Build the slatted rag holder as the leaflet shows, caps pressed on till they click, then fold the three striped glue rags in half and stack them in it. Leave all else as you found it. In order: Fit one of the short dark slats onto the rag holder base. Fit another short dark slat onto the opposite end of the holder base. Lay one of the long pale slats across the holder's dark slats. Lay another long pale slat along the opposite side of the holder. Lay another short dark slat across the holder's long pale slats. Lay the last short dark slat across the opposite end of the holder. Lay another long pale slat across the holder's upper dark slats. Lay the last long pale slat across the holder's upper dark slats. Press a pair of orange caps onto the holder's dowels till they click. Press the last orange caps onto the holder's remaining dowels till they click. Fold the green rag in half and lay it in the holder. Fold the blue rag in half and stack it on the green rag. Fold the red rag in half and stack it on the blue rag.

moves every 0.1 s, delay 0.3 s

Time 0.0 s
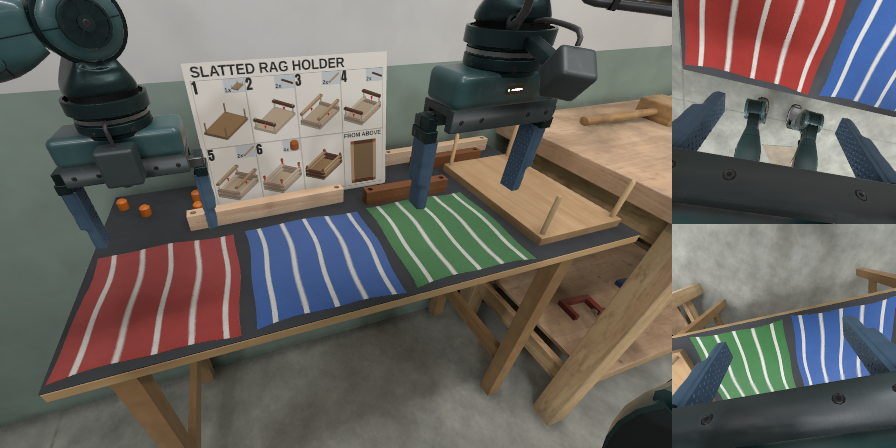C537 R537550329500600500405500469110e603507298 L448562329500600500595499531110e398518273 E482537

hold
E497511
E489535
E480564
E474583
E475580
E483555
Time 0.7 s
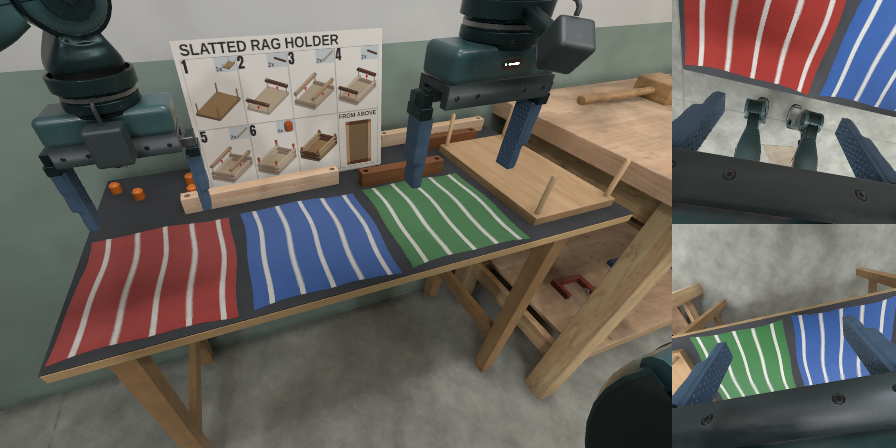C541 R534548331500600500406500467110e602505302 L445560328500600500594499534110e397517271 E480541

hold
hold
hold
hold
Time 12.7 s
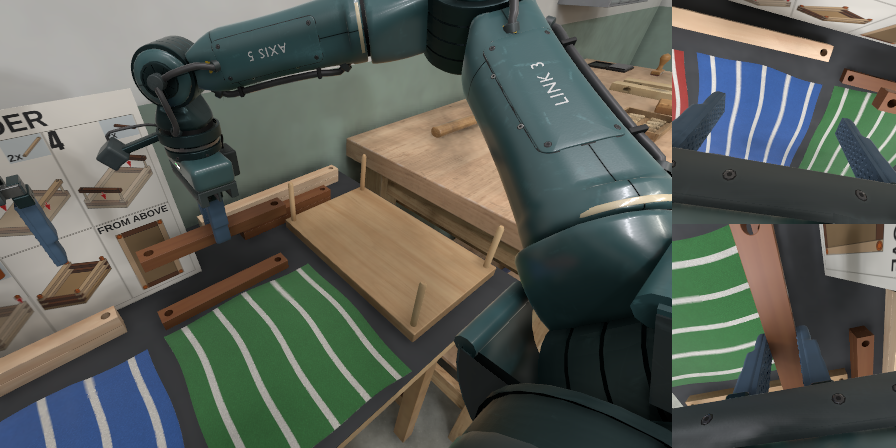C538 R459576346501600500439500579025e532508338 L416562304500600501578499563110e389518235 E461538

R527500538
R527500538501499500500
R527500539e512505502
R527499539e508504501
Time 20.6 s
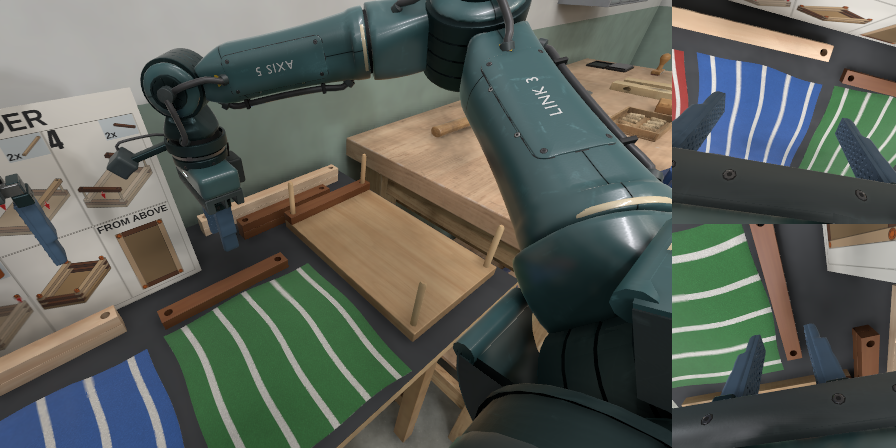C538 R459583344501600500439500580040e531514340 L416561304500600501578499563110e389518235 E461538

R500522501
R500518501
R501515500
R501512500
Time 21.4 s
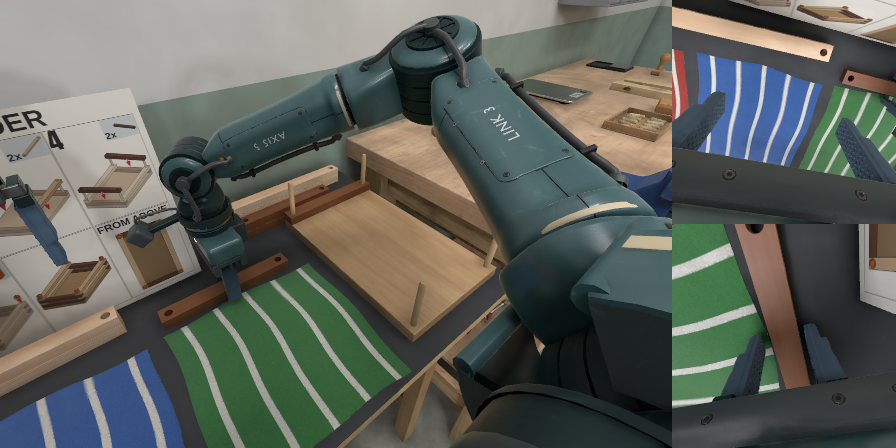C538 R458605342501600500439501579040e526523342 L416561304500600501578499563110e389518235 E461538

hold
R499499501
R499498501500500500477
hold
R500499500
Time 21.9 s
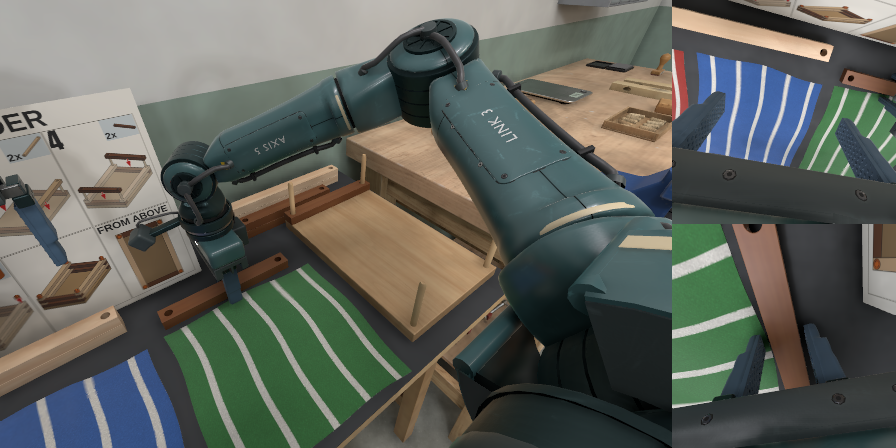C538 R457606342501600500439500579040e526523342 L416561304500600501578499563110e389518235 E461538

hold
hold
hold
hold
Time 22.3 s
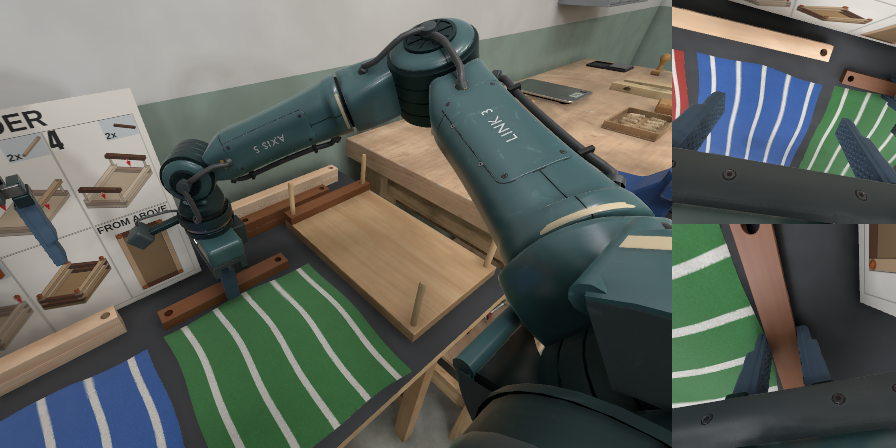C538 R457606342501600500439500579025e526523342 L416561304500600501578499563110e389518235 E461538

hold
R500497500
R500493500
R500486500
R500480500
R500474500
R500468500
R502460500e507479494
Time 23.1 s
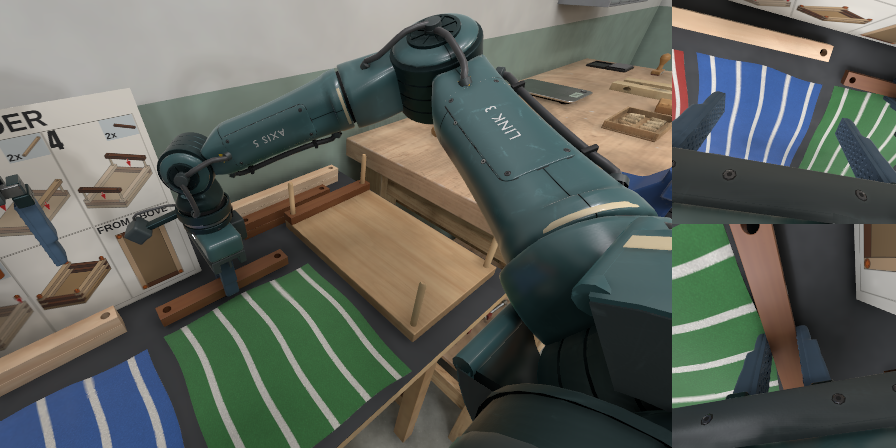C538 R457602342501600500439501580025e526522342 L416561304500600501578499563110e389518235 E461538

R506457500
R515460499
R526465498
R536476498
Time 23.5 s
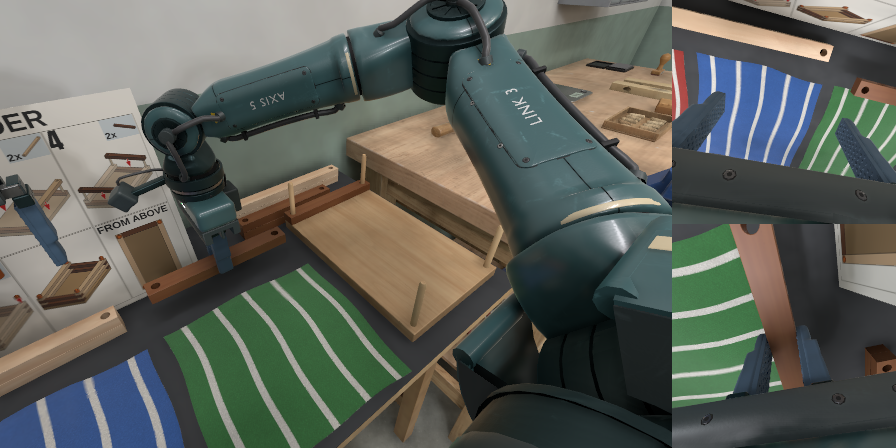C538 R458588342501600500439500580025e529515340 L416562304500600501578499563110e389518235 E461538

R543487498
R546495498
R548499497
R547500497e546509493
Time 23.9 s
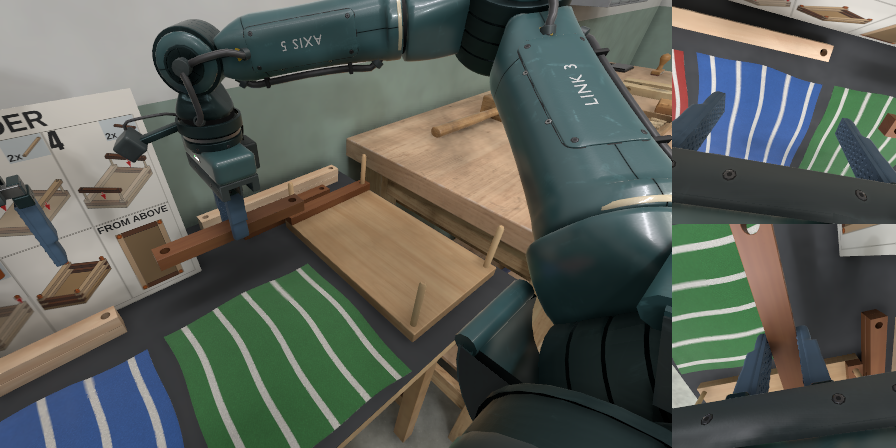C538 R468573341500600500439500580025e542509339 L416562304500600501578499563110e389518235 E461538

R548500497e547512490
R547500497
R548501498
R548500498
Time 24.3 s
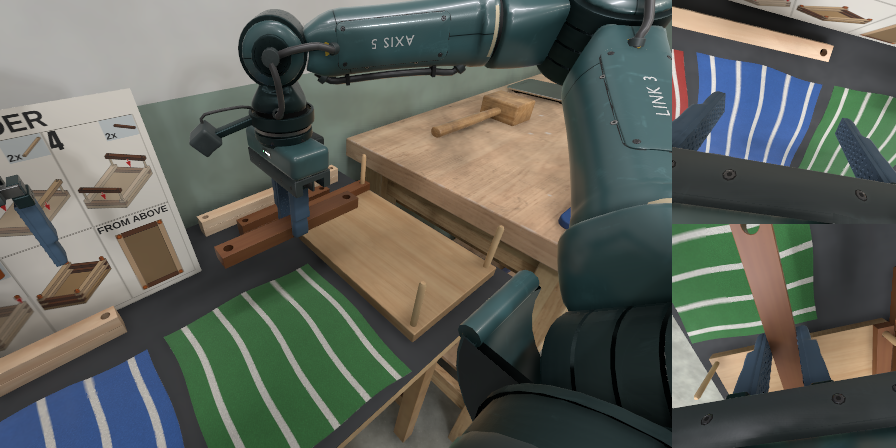C538 R489572340500600500439500580025e563513337 L416562304500600501578499563110e389518235 E461538

R547500497
R547500497
R548500498
R547500498
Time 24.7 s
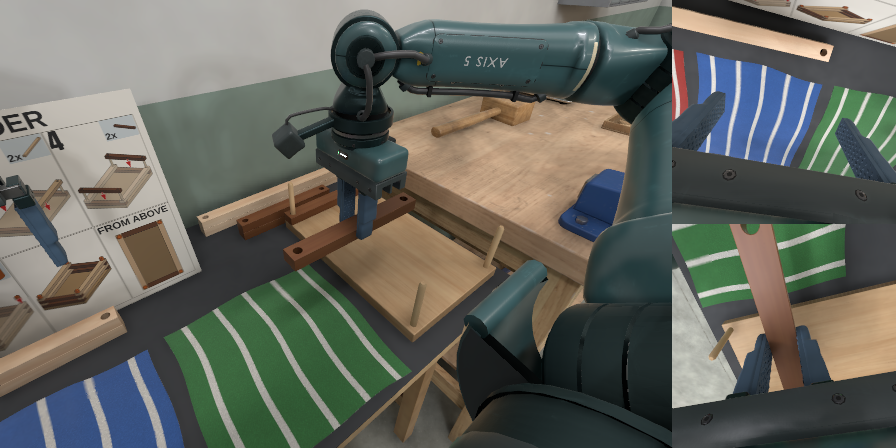C538 R510572338500600500439500579025e584523331 L416562304500600501578499563110e389518235 E461538

R544500497
R535501498500499499500
R526502499e514515481
R521504499e513504481
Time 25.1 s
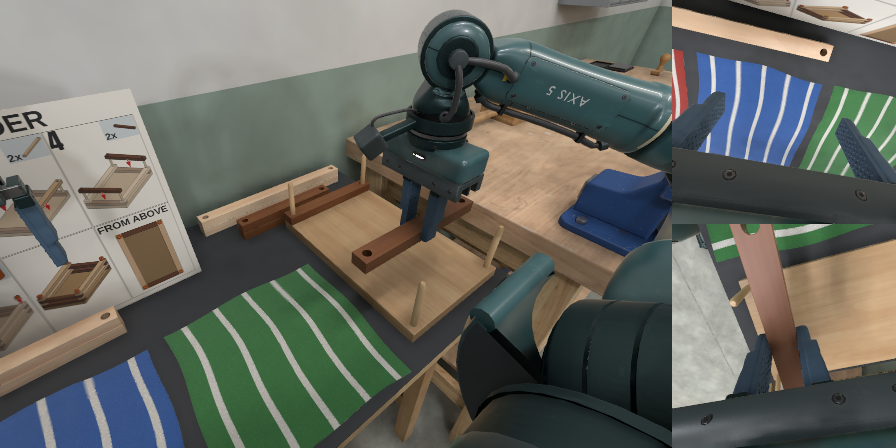C538 R531572337500600500439500579025e599541320 L416562304500600501578499563110e389518235 E461538

R516509499e511503483
R511512500e508503486
R505510500e505500491
R501506500e504500495
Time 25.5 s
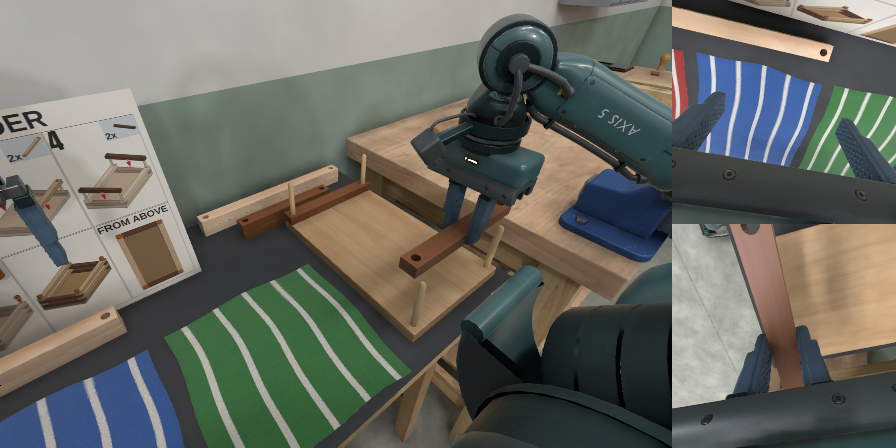C538 R544573336501600500439501579025e606550311 L416562304500600501578499563110e389518235 E461538

R500503500e500499499
Re501500499
hold
hold
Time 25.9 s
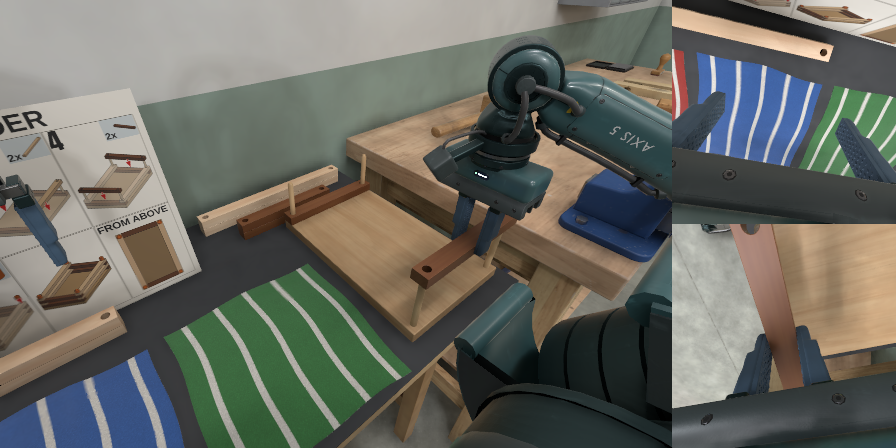C538 R547577336501600500439501579025e609550307 L416561304500600501578499563110e389518235 E461538

R500501501
R499503501499500500500
R499505501e501496499
R500506500e503496496
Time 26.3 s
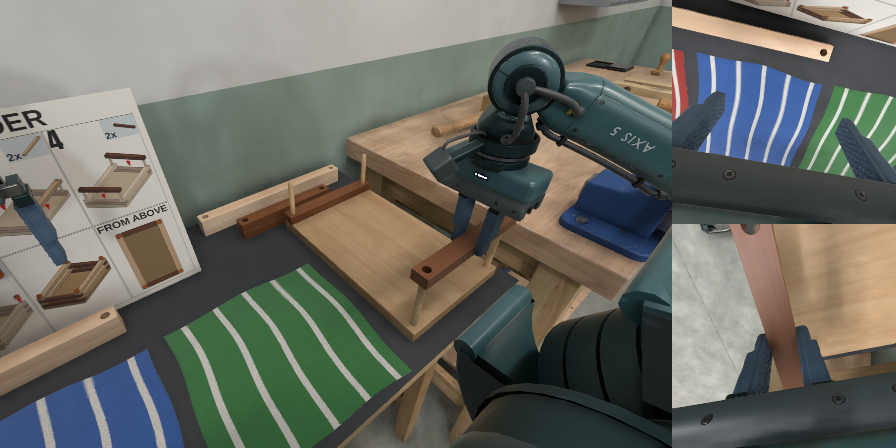C538 R547577336501600500439501579025e609550306 L416561304500600501578499563110e389518235 E461538

R500506500
R500506500
R500508500
R500510500
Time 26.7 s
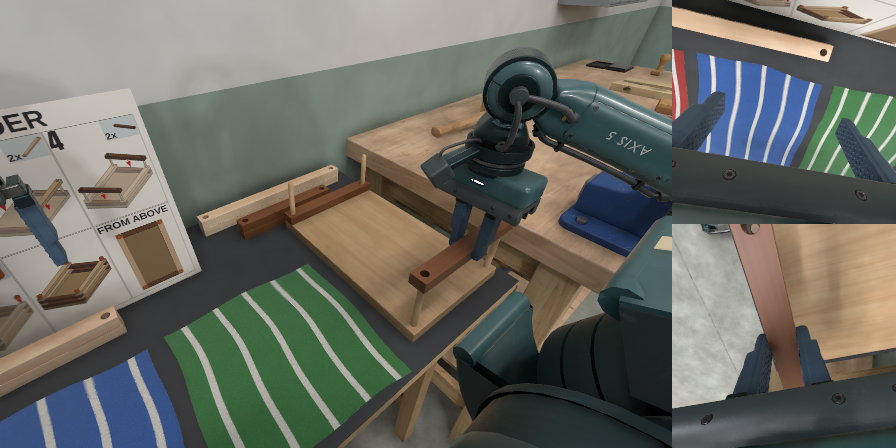C538 R547580336501600499439501579025e609549306 L416562304500600501578499563110e389518235 E461538

R500514500
R500519499
R500521500
R500522500
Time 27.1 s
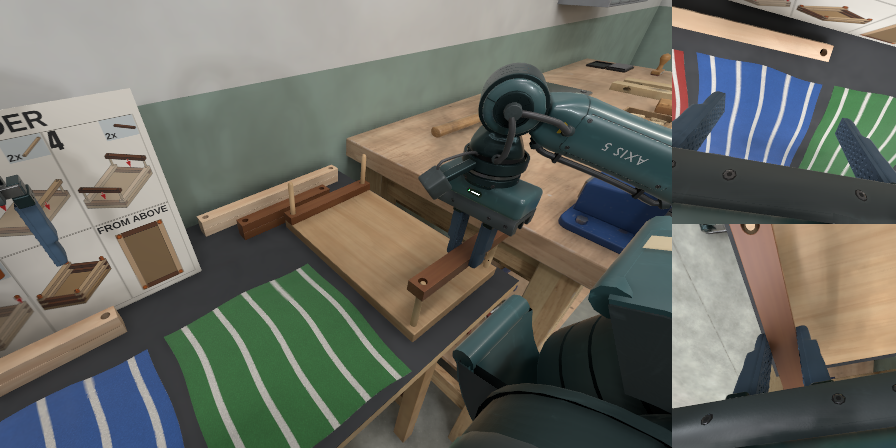C538 R547584336501600499439501579025e610549305 L416562304500600501578499563110e389518235 E461538

R500521500
R500519500
R500514500
R500510500
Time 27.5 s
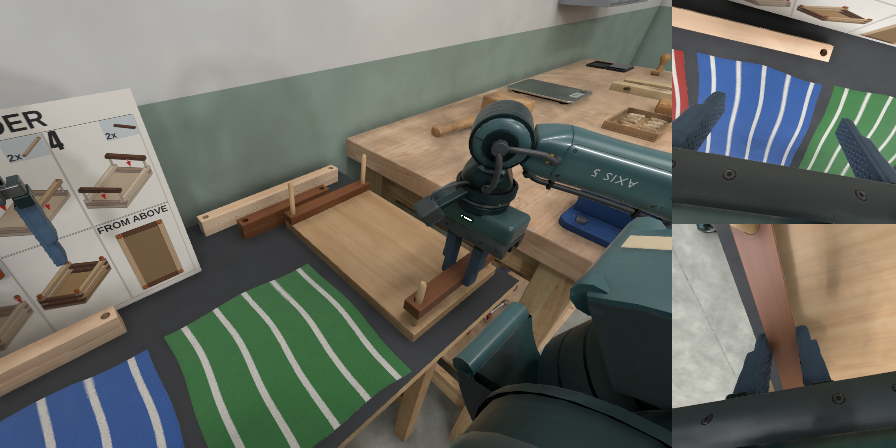C538 R547594336501600499439502579025e611549302 L416562304500600501578499563110e389518235 E461538

R500508499
R500505500
R500503500
Re501503499
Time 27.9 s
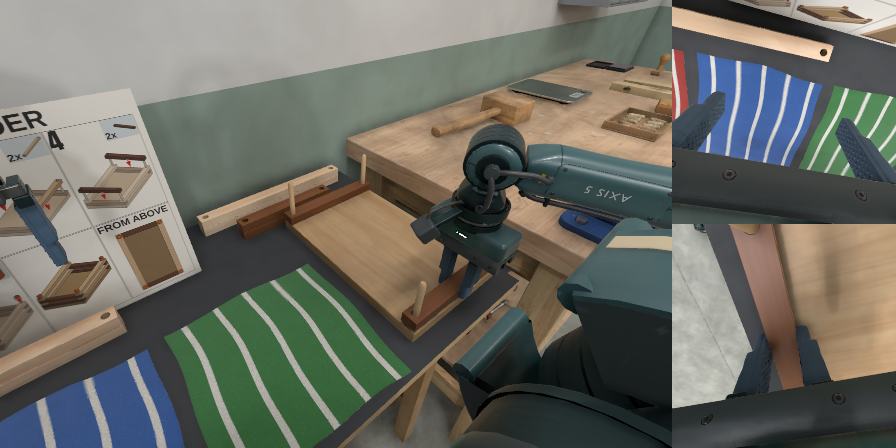C538 R547600336501600499439501579025e612549301 L416562304500600501578499563110e389518235 E461538

hold
hold
R500500500500500500513
hold
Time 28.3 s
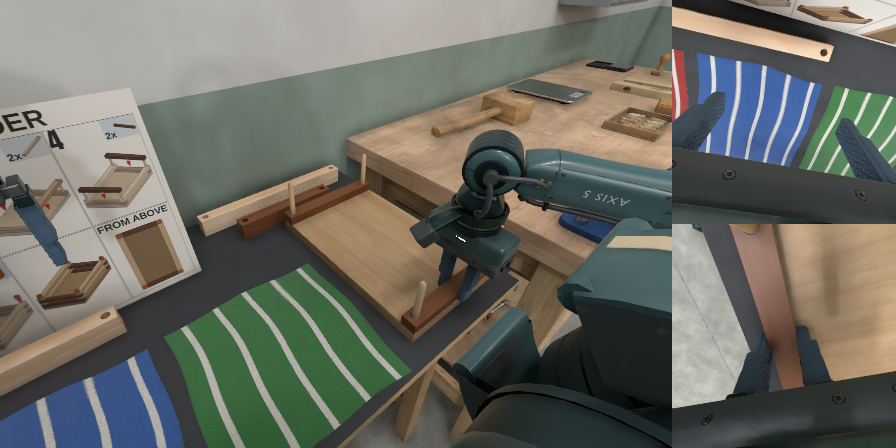C538 R547601336501600499439501579025e612549301 L416561304500600501578499563110e389518235 E461538

hold
hold
hold
hold
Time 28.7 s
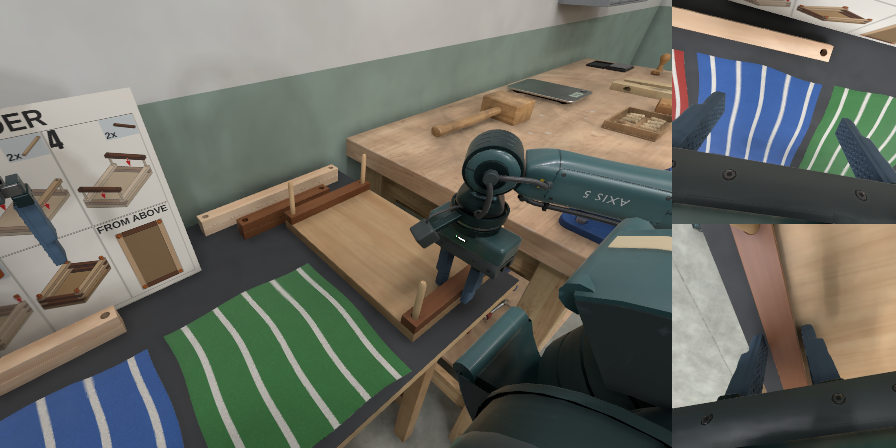C538 R547601336501600499439501579038e612549301 L416561304500600501578499563110e389518235 E461538

R500496500500500500510 L498500498
R500492500 L496499496
R500486500 L493499492
R500480500 L490498488
R500473500 L486497484
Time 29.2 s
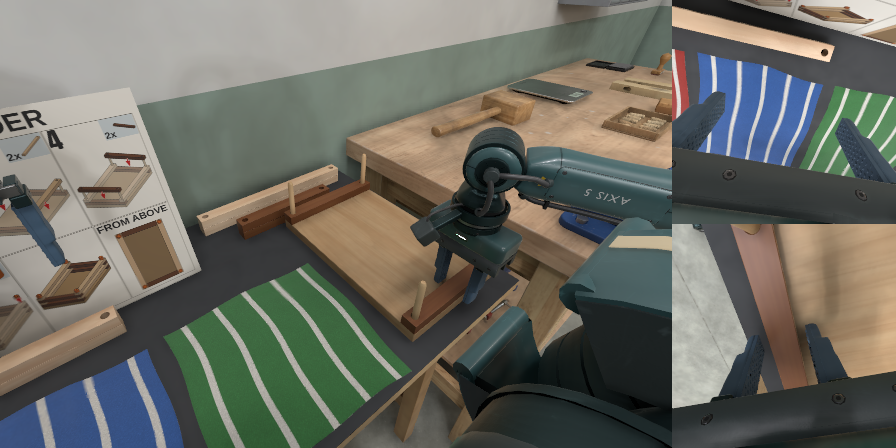C538 R547599336501600499439501579047e612549301 L416561304500600501578499563110e389518234 E461538

R499466500 L483497480
R496460499 L479497476
R492457498 L475497473
R479464494 L473497472e489501468
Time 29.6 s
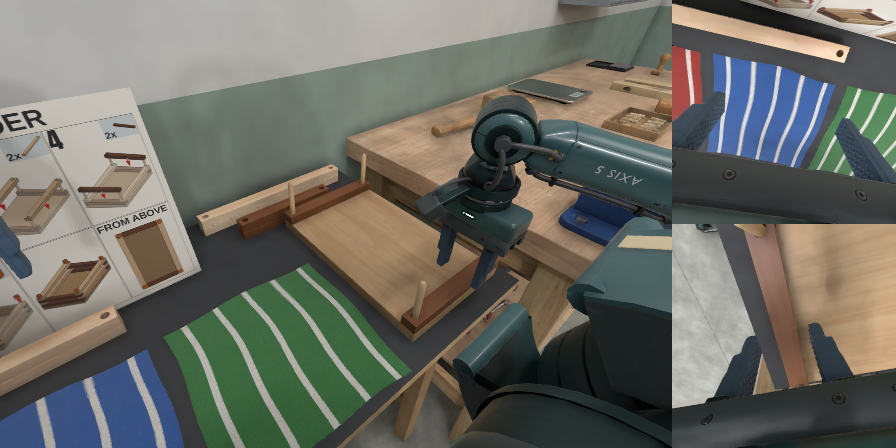C538 R547589336501600500439501579048e611549302 L410560298500600501578499563110e386518229 E461538

R465476491499500500500 L474497473e492500470
R457488490 L477498477
R454497489 L481499482
R453500488e466477532 L482499483
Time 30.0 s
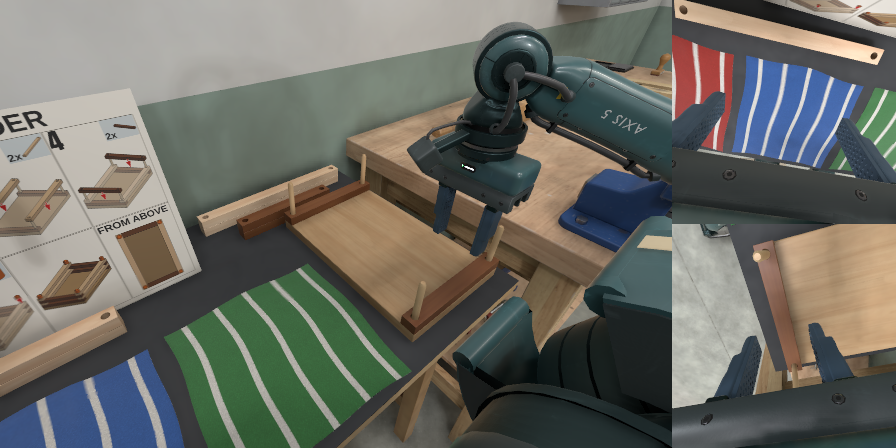C538 R540573334501600500439501579048e607545311 L399559286500600501578499563110e380520216 E461538

R454500488e463478530 L482500483
R453499488e460479528 L482500483
R452501487 L482499484
R453500488500499501500 L482499483
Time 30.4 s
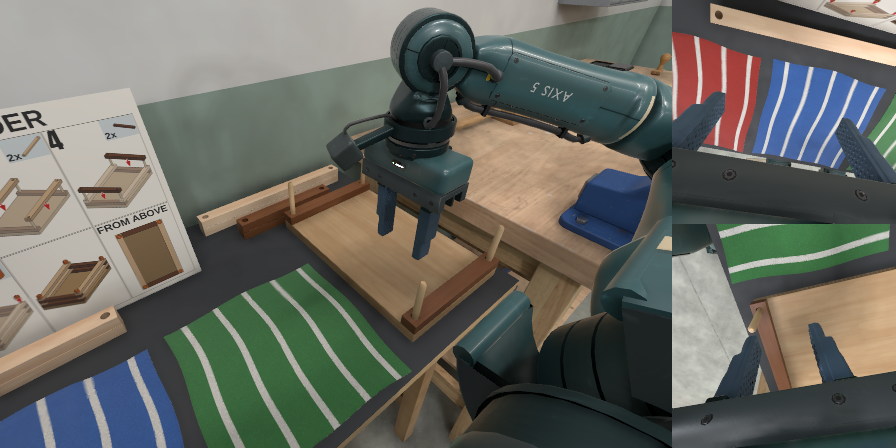C538 R519571330501600499439501579048e593536327 L390559277500600501578499563110e378521206 E461538

R454500489 L483499483
R453500489 L483499483
R453500488 L482499484
R453500488 L482500483
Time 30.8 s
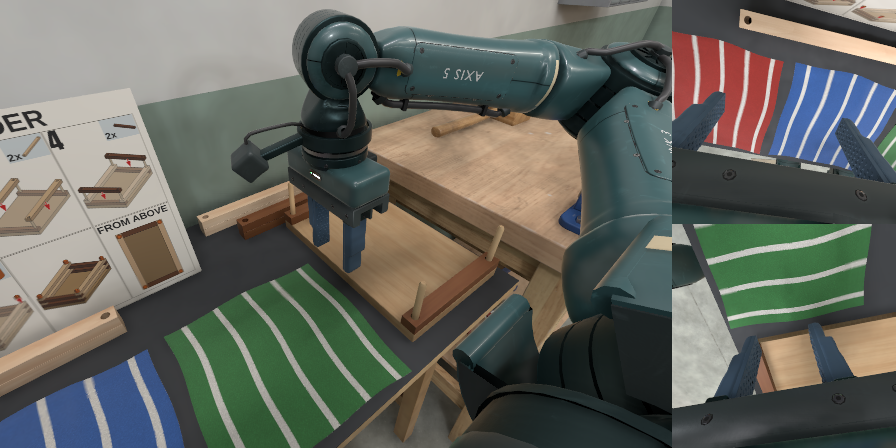C538 R498571324501600499438501579048e573528338 L382558270500600501578499563110e377523198 E461538

R453500488e450488502 L482500483
R453500488 L482499483
R453500489 L482499483
R453500489 L482499483
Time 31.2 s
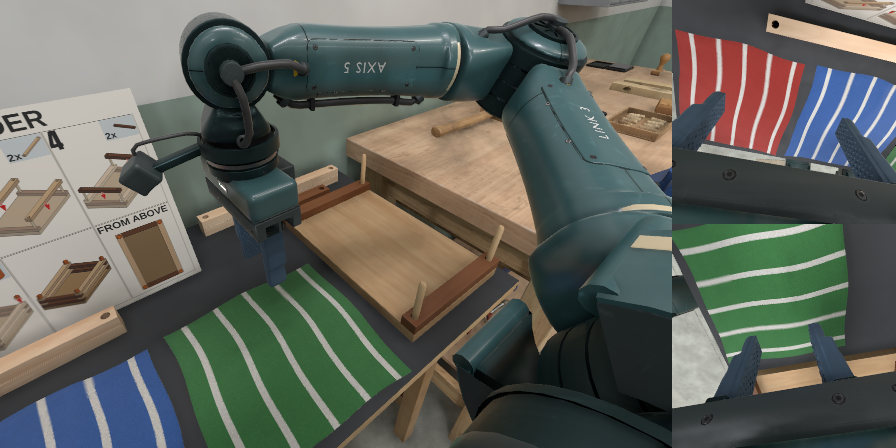C538 R477571319501600499438501578048e550523343 L374558262500600501578499563110e377525191 E461538

R453500489 L482499483
R453500488501499501500 L482499483
R454500489 L482500484e502500490
R454500489 L482500484e503499488
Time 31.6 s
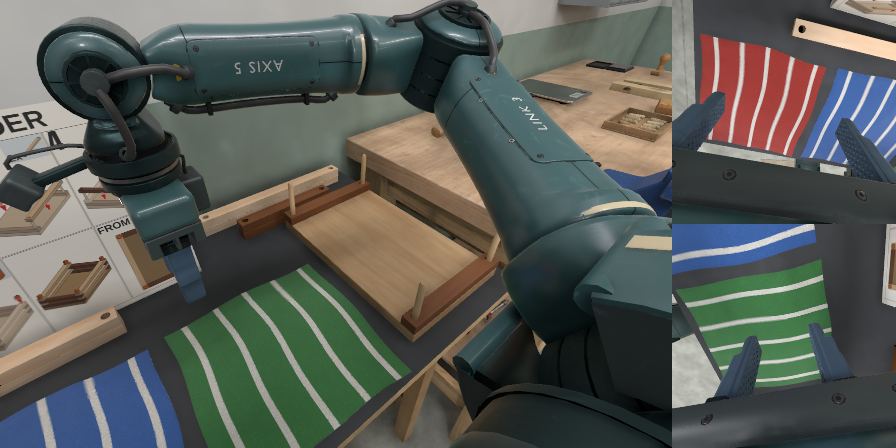C538 R456571314501600499438501579048e528520342 L366558255500600501578499563110e377527185 E461538

R453500489 L482499483
R453500489 L482499482
R453500489 L482499483
R456503491500499501500 L484499485
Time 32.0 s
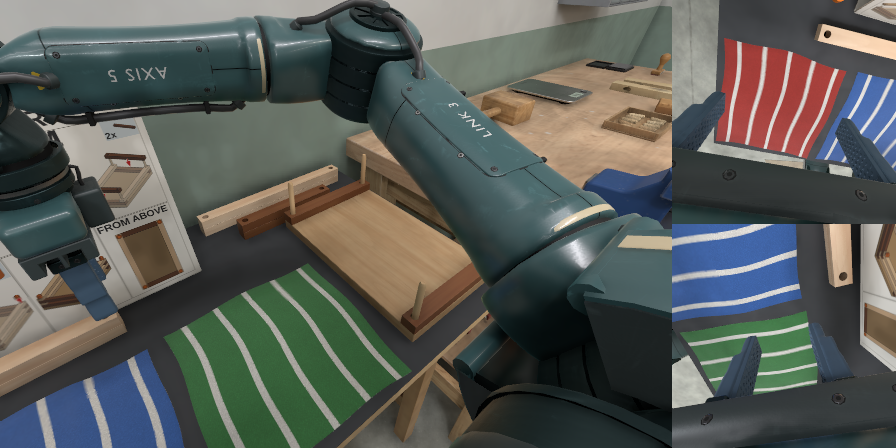C538 R435570309501600500438500578048e507519335 L358557247500600501578499563110e378528179 E461538

R459507493 L486500486
R465512495 L488500489
R473515497 L491500492
R479517500 L494499494
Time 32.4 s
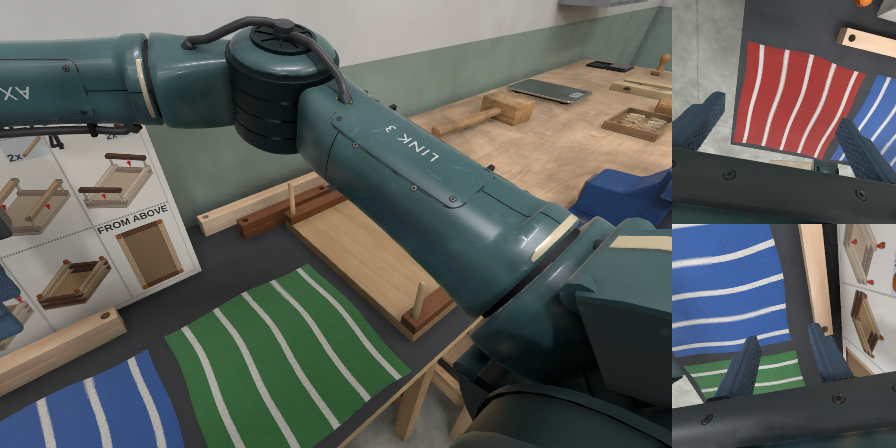C538 R415571304501600500437501578048e489521322 L351557240500600501578499563110e379529176 E461538

R481519501 L495500495
R484522501 L496500497
R487523501 L497500498
R490522502 L498500499
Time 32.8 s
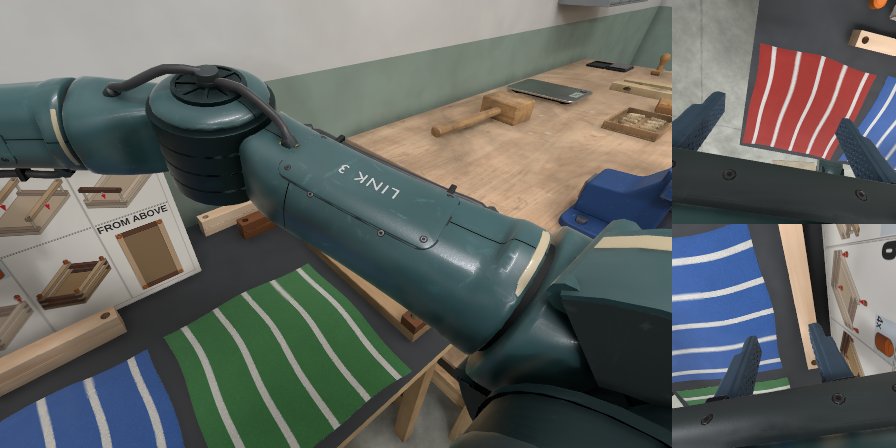C538 R403578303501600500437501578048e478527311 L347557236500600501578500563110e379530174 E461538

R492519502 L499500499
R494514501
R497509501
L500500500
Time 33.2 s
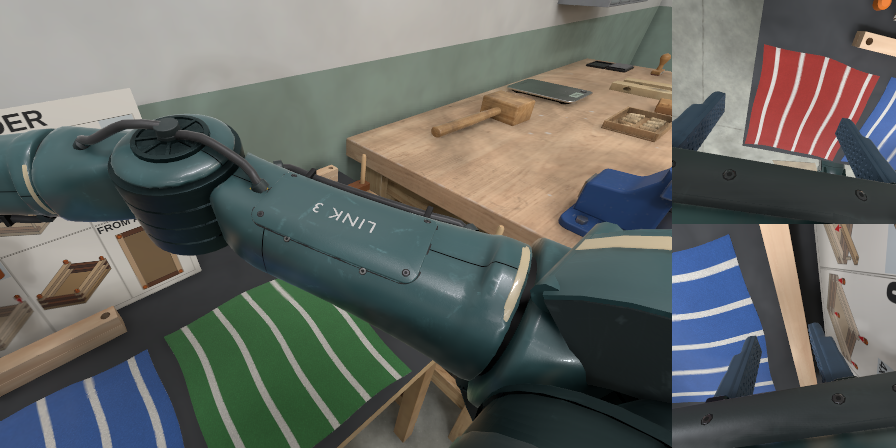C538 R398588303501600500437500578048e473533304 L346557235500600501578500563110e379530174 E461538

R499501500
hold
R500500500
hold
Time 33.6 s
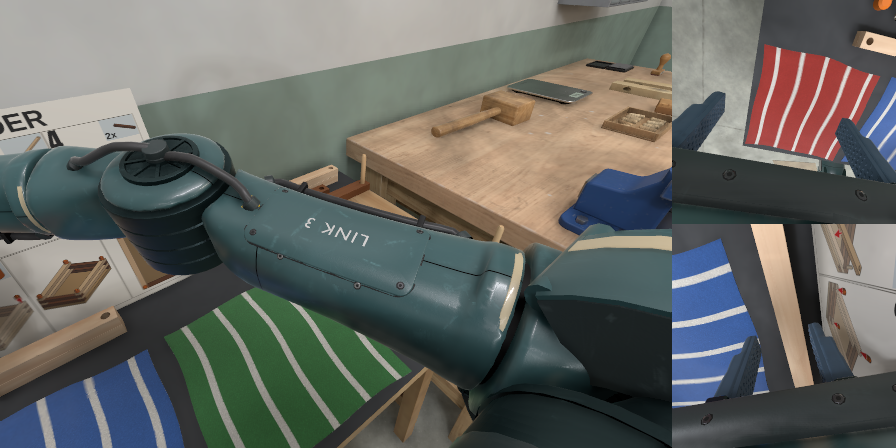C538 R397591304501600500437500577048e471536302 L346557235500600501578500563110e379530174 E461538

R500503501
R500506500
R500511500
R500515500
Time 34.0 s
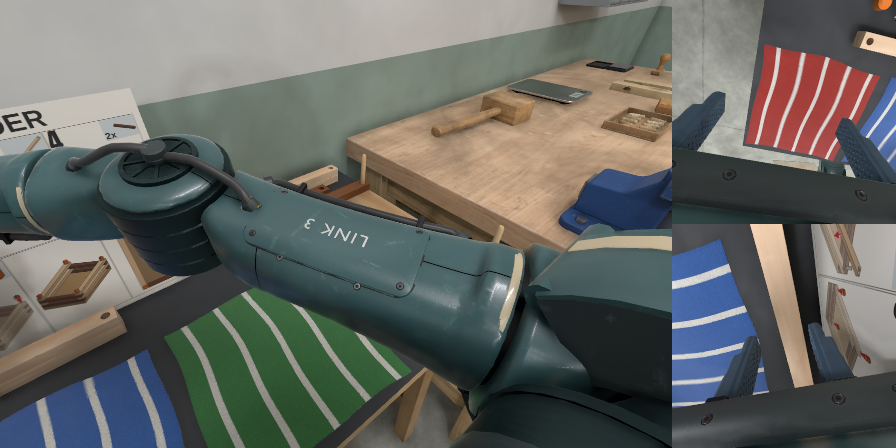C538 R397592304500600500437500577048e471536301 L346557235500600501578500563110e379530174 E461538

R500516500
R500515500501500500500
R500512500
R500508500
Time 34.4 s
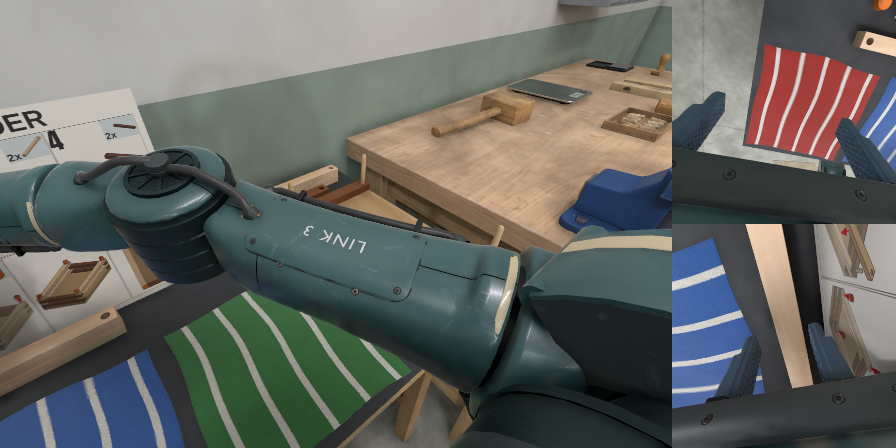C538 R397597304501600500437500577048e471539302 L346557235500600501578500563110e379530174 E461538

R500504500
hold
hold
hold
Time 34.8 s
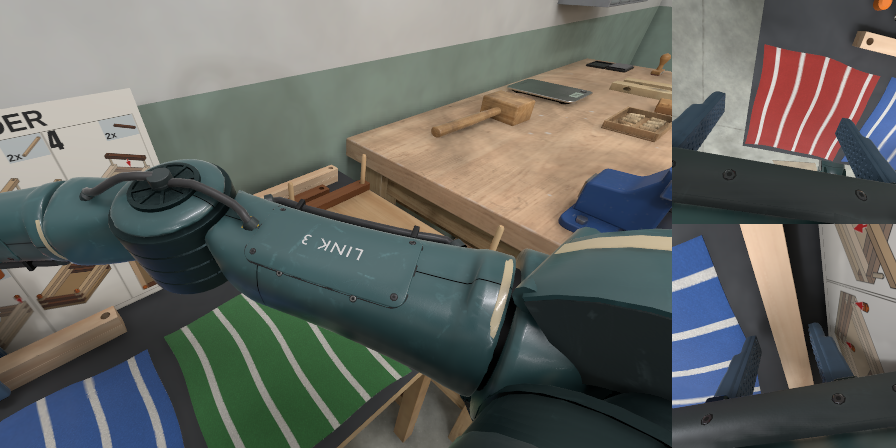C538 R397602304501600501437500577048e471541302 L346557235500600501578500563110e379530174 E461538

R500499500500500500469
hold
R500500500
hold
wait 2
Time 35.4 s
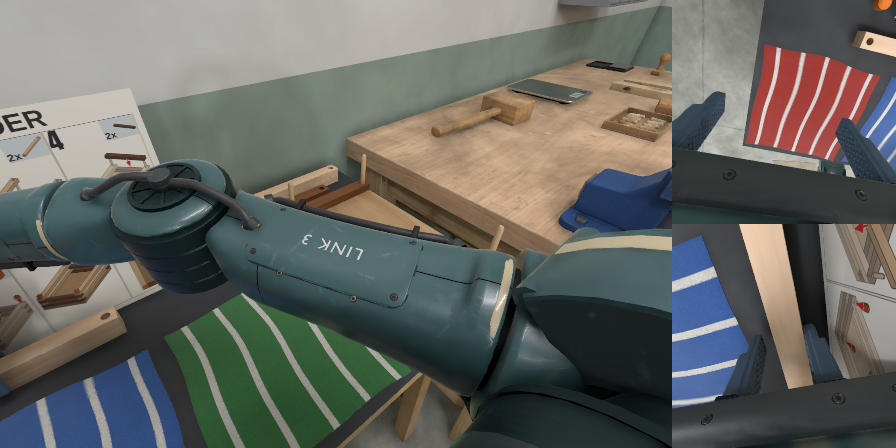C538 R397602304500600501437499577033e471541302 L346557235500600501578500563110e379530174 E461538

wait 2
R500497499
R500493499
R501486499
R504481499
